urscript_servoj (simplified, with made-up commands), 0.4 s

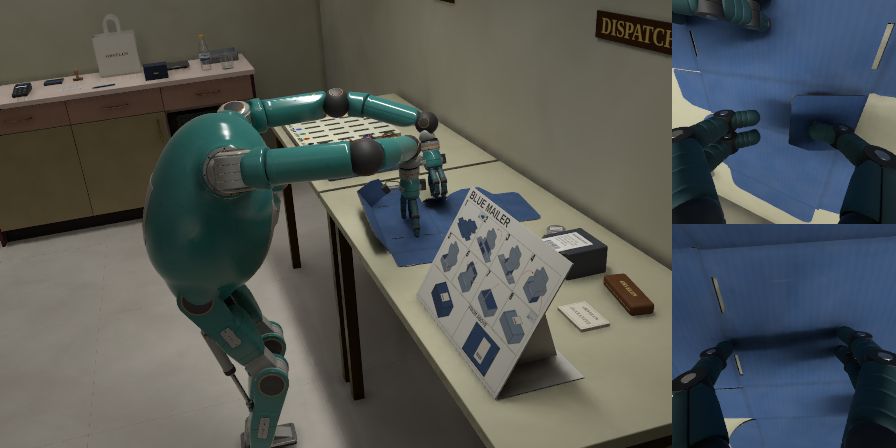R joints 106 40 -90 81 97 -75 -26, 537 -62 18, 1 0 -100, 3 100 0, 115, tips 0 -66 146, 12 65 147, -12 65 146. L joints 107 34 -96 47 128 -64 -64, 646 43 41, 3 -38 -93, 3 93 -38, 48, tips 0 34 130, 12 -31 131, -12 -32 131. Torso joints 445. Base. Camera 137 -1888 879, 9 91 -41, 99 -13 -9
right: servoj([1.8527, 0.7003, -1.5697, 1.4156, 1.6910, -1.3059, -0.4569])
right: rq_move(23)
right: set_thumb([0.000, -0.066, 0.146])
right: set_index([0.012, 0.065, 0.147])
right: set_middle([-0.012, 0.065, 0.146])
left: servoj([1.8713, 0.5892, -1.6780, 0.8272, 2.2259, -1.1149, -1.1208])
left: rq_move(158)
left: set_thumb([0.000, 0.034, 0.130])
left: set_index([0.012, -0.031, 0.131])
left: set_middle([-0.012, -0.032, 0.131])
set_torso([0.445])
set_base([0.000, 0.000, 0.0000])

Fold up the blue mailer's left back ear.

right: servoj([1.8433, 0.6905, -1.5800, 1.4093, 1.6797, -1.2968, -0.4547])
right: rq_move(28)
right: set_thumb([0.000, -0.063, 0.146])
right: set_index([0.012, 0.067, 0.147])
right: set_middle([-0.012, 0.065, 0.147])
left: servoj([1.8624, 0.5428, -1.6854, 0.7890, 2.2018, -1.1089, -1.1098])
left: rq_move(159)
left: set_thumb([0.000, 0.033, 0.131])
left: set_index([0.012, -0.031, 0.130])
left: set_middle([-0.012, -0.031, 0.131])
set_base([0.000, 0.000, 0.0002])
